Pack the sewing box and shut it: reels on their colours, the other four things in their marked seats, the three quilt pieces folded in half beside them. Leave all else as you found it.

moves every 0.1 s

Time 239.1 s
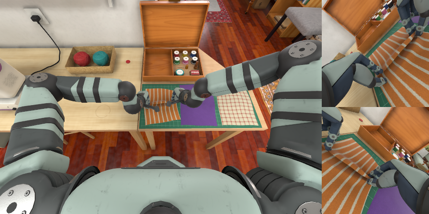C562 R522649340479598499494500600000t513530606i521540605m505541606r492534556e583553307 L487649337512599506502506400012t513487605i519465603m505459606r492466556e421578306 E500562

Rt501512496i497496499m499494497r500500498 Lt500488499i500499500m500503498r500500499
Rt501518493i496492497m499491495 Lt501483497i499502499m499505496r500500497
Rt502519493i497491496m499490495r500500497 Lt501482497i499502499m499507497
Lt501486497m499506498
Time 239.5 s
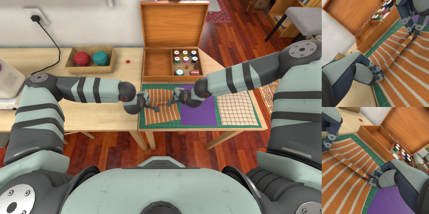C562 R522649340479598499494500600000t512531605i520540605m504539606r492534553e583553307 L487649337512599506501506400000t513474603i518468602m504462603r492466553e421578306 E500562

Rr500500498 Lr500500498
Rr500500498 Lt501490497m500505498r500500498
Rr500500498 L499500499r500500498
Rr500500498 L499501499t502491497r500500498
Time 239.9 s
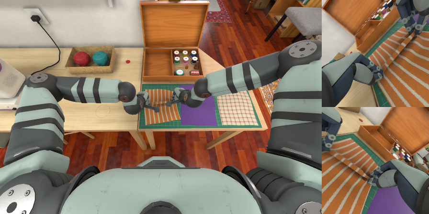C562 R522649340479598499494500600000t513531605i521540605m503539606r492534551e583553307 L486649337512599506501506400000t512472603i518466602m504466602r492466551e421578306 E500562

Rr500500498 Li499502499r500500498
Rr500501498 Lr500499498
Rr500501498 Lr500499498
hold
R499499499r500501499 L500499499r500499499
R499498499r500501499 L500498499r500499499
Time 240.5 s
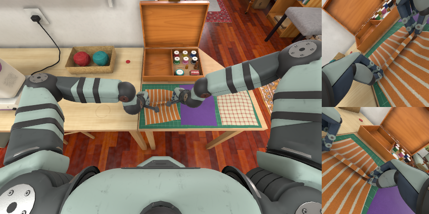C562 R522648340480598499494500600000t513531605i521540605m503538606r492535548e583553307 L486649337512599506501506400000t512472603i518466603m504466602r492465548e421578306 E500562

R500495499 L500495499
R500492499 L500491499r500499499
R500491499 L500489499
R500492499 L500490499
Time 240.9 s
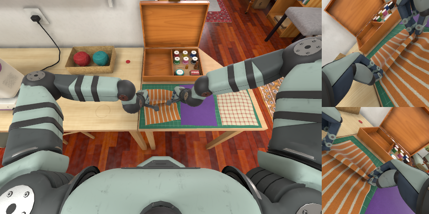C562 R522646340479598499494500600000t513531605i521540605m503538606r492536547e583551307 L486646337512599506501506400000t512472603i518466603m504466602r492464547e421576306 E500562

R500493499 L500493499
L501496499
Li500499500m501499500
L500499499
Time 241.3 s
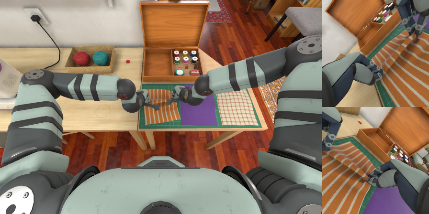C562 R522644340479598499494500600000t513531605i521540605m503538606r492536547e583550306 L486645337512599506501506400000t512471603i518465603m504465603r492464547e422575306 E500562

Lt501499500i501496501m501496501r500499499
Lt501502501i501495502m500496502r500500501
Lr500501502
Lm500498501r500502503
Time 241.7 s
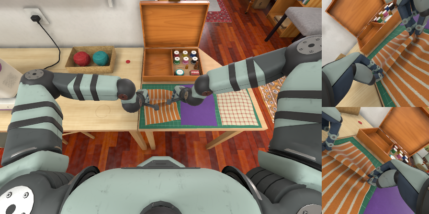C562 R522644340479598499494500600000t513531605i521540605m503538606r492536547e583550306 L486645337512599506501506400000t513473604i519462604m505461604r492464548e421575306 E500562

Lt501495499i500500499m500501499r500501503
L501498499t501489496i499503498m500504497r500500501
Lt501490497r500499499
Lt500495499i500500499m500501500r500499498
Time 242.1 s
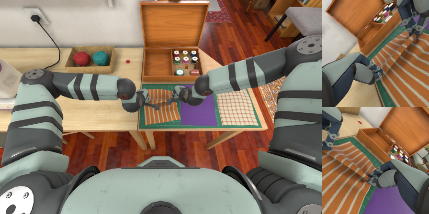C562 R522644340479598499494500600000t513531605i521540605m503538606r492536547e583550306 L486644337512599506502506400000t513470603i518464603m505463603r492464548e422574306 E500562

Lt500503501i501497501m500497502
hold
Li501496501r500501501e501495501
R500500499 Lt500505501i503488504m501491502r500501503
L500499499499500500500t500513501i504477504m501480502r500502505e501494500
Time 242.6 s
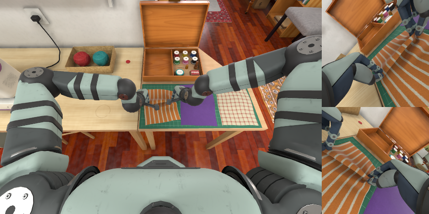C562 R522644340479598499494500600000t513531605i521540605m503538606r492536547e583550306 L486644337512599506501506400001t512474604i519461604m505459605r492465549e422573306 E500562

R500501500 L500499500499499499500t500518501i502472502m500472501r500502506e501492500
R500501500 L500499500499499499500t500515500i500476499m499479500r500501505e500494501
R500502499 L501500500499499499500i499484498m499486499e500499500
R500502499 L500500500499499499500i499491498
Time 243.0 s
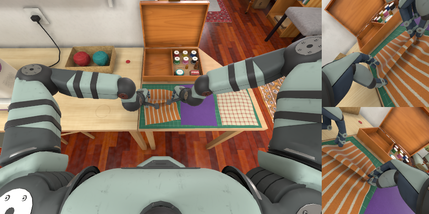C562 R522645340479598499494500600000t513531605i521540605m503538606r492536547e583550306 L487644337513599504503504400047t512491605i521432606m505432606r492466555e422571307 E500562

R500502499 L500499500498499499500
R500502499 L500499500
L501499500499499499500
R501502499 L501500500499499499500
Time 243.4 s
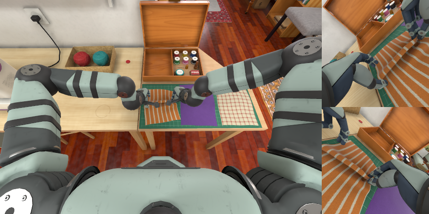C562 R522646340479598499494500600000t513531605i521540605m503538606r492536547e583551307 L487644337515599502504502400051t512493604i520428605m505429605r492466556e422571306 E500562

R500502499 L500500500499499499500
R500502499 L500500500499499499500
R500502499 L501501501
R500502499 L501503501
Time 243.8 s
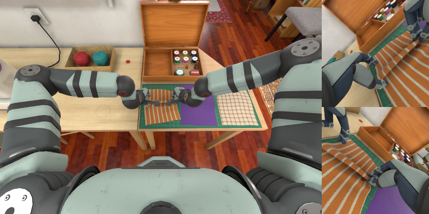C562 R522647340480598499494500600000t513531605i521540605m503538606r492536547e583552307 L487645338516599501505500400051t512493604i520428605m505429605r492466556e422571306 E500562

R500501499 L501504501
R500501499 L501503501
L501502500
R500500499 L501501500
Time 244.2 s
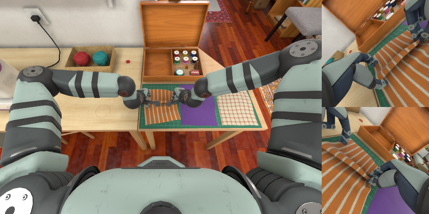C562 R522648340479598499494500600000t513531605i521540605m503538606r492536547e583553307 L487647339516599501505500400051t512493604i520428605m505429605r492466556e422572306 E500562

hold
L500500499
hold
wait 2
Rt501514494i498496498m501495496
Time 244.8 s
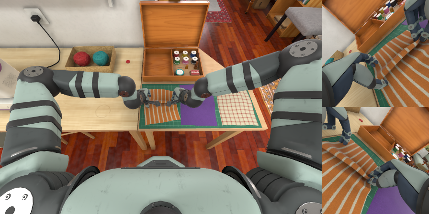C562 R522648340479598499494500600000t513531605i521540605m503538606r492536547e583553307 L487647339516599501505500400051t512493604i520428605m505429605r492466556e422572306 E500562

Rt500499498i501509501m502509500r500499503
Rt500483500i501524502m502524501r500500506
Rt499476500i500525501m501526501r500500506
Ri500519499m500521499r500499505
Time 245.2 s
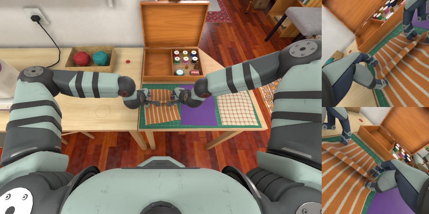C562 R522648340479598499494500600034t513515605i522563607m506562606r492535553e583553307 L487647339516599501505500400051t512493604i520428605m505429605r492466556e422572306 E500562

Ri498511499m500513499
Rr500499502
Rm500503500
hold
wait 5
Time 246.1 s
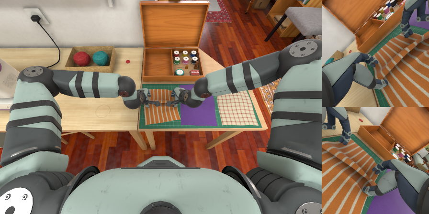C562 R522648340479598499494500600050t512508604i520570606m505571605r492534555e583553307 L487647339516599501505500400051t512493604i520428605m505429605r492466556e422572306 E500562

R500496500
R500493500
R500490500499500500500 L500500499
R500489501498501500500
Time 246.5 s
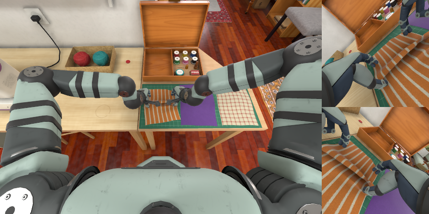C562 R522645340479598498494501600050t512508604i520570606m505571605r492534555e583551307 L487647339516599501505500400051t512493604i520428605m505429605r492466556e422572306 E500562

R500491502497501500500 L500501498501500501500
R499495502495500500500
R500497502495500500500 L501501499501500500500
R500497502495500500500 L501501499
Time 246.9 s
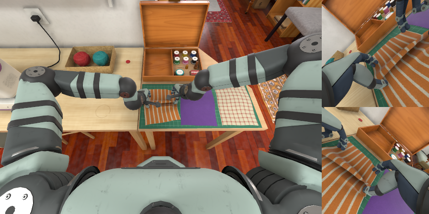C562 R522643341479597491495508600050t512508604i520570606m505571605r492534555e583548306 L488648339515599502505501400051t512493604i520428605m505429605r492466556e423573307 E500562

R500499502494500500500 L500501499
R500500502495500499500 L500500499501500500500
R500504501497500499500 L500500499
R500508500 L501500499
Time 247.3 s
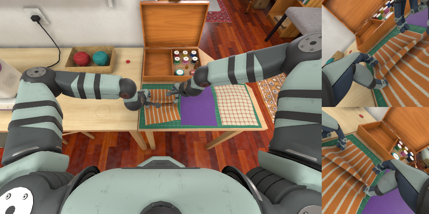C562 R522644342480597486495514599050t512508604i520570606m505571605r492534555e582548306 L488648339515599503505502400051t512493604i520428605m505429605r492466556e423573307 E500562

R500509499 L501500499
R500506499
R500503499
hold
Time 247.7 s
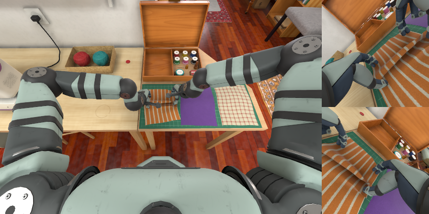C562 R522647342480597485495514599050t512508604i520570606m505571605r492534555e582550307 L488648339515599503505502400051t512493604i520428605m505429605r492466556e423573307 E500562

hold
hold
R500501500 L500501499
R500502500 L500502499
R500502499 L500503499
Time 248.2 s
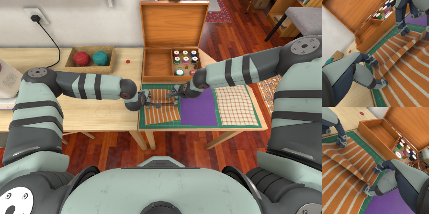C562 R522648342480597485495514599050t512508604i520570606m505571605r492534555e582551307 L488649339515599503505502400051t512493604i520428605m505429605r492466556e423574307 E500562

R500502499 L500503499501500500500
R500502499
R500502499 L500503499
L500504499t501500500m501499500
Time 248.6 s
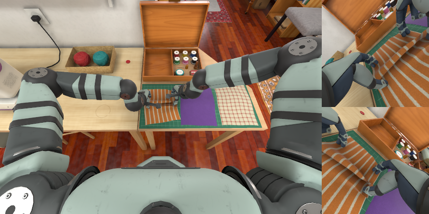C562 R522649342480597485495514599050t512508604i520570606m505571605r492534555e582551308 L488649339515599504505503400052t512493604i520428605m505429605r492466556e423574307 E500562

Lt501500500
hold
Lm500498501
Lm500498501
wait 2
R500501500 L500503498
R500502500 L500502498m500497501
R500502499
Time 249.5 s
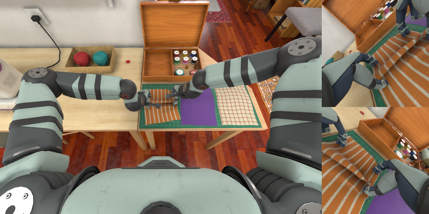C562 R522649342480597486495513599050t512508604i520570606m505570605r492534555e581552308 L488649339515599504505503400052t513493604i520428605m505429605r492466556e423574307 E500562

hold
R500502498499500500500
hold
Rm499501501 Lt500500501
Rm499502501 Lm500497501
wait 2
R501502502m500502502
R501502506 Lt500499500i500502500m500502500
